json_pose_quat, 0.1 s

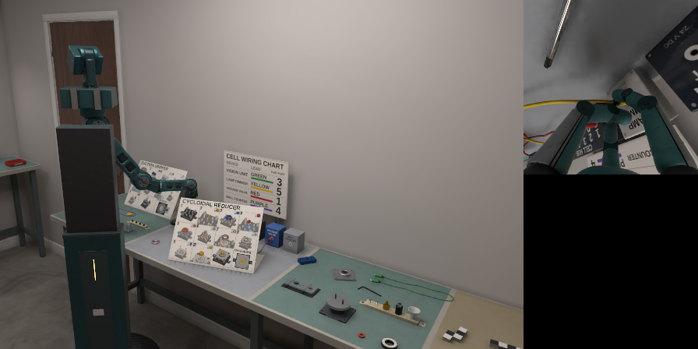R 271 -506 905, 28 -55 -79, 68 -47 57, 13, tips 0 22 125, 10 6 153, -10 6 152. Base. Camera -1897 -429 1805, 95 -16 -28, -16 -99 3
{"arm": {"position": [0.271, -0.506, 0.905], "rotation": [0.328, 0.856, 0.400, 0.008], "gripper": 0.013, "thumb": [0.000, 0.022, 0.125], "index": [0.010, 0.006, 0.153], "middle": [-0.010, 0.006, 0.152]}, "base": [0.000, 0.000, 0.000]}

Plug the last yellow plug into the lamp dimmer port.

{"arm": {"position": [0.269, -0.504, 0.906], "rotation": [0.329, 0.856, 0.400, 0.008], "gripper": 0.000, "thumb": [0.000, 0.022, 0.124], "index": [0.008, 0.004, 0.153], "middle": [-0.008, 0.005, 0.152]}}
